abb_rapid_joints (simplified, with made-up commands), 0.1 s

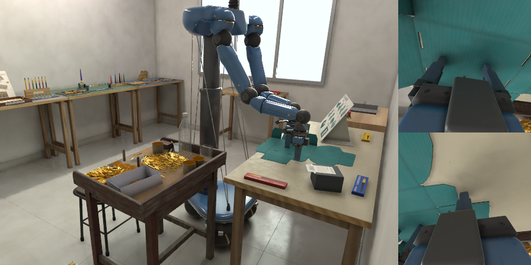R joints 4 27 57 0 -84 -4, 585 -250 29, 0 -1 -100, 1 -100 1, 0. L joints -31 18 68 0 -86 31, 477 -20 15, 0 0 -100, 1 -100 0, 90. Torso joints 745. Base. Camera 905 -1683 596, -53 79 -30, 83 56 2
T_ROB_R: MoveAbsJ [3.7,26.7,57.3,-0.4,-83.9,-3.9], v10, fine, tool0;
T_ROB_R: g_MoveTo 0.0;
T_ROB_L: MoveAbsJ [-30.6,18.4,67.6,0.0,-86.0,31.3], v10, fine, tool0;
T_ROB_L: g_MoveTo 90.3;
Set_torso [744.9];
Set_base [0.0,0.0,0.0];

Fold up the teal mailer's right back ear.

T_ROB_R: MoveAbsJ [3.7,27.3,55.8,-0.4,-83.2,-4.0], v60, fine, tool0;
T_ROB_L: MoveAbsJ [-30.5,18.6,65.3,0.0,-84.2,31.1], v100, fine, tool0;
T_ROB_L: g_MoveTo 90.5;
Set_torso [744.0];
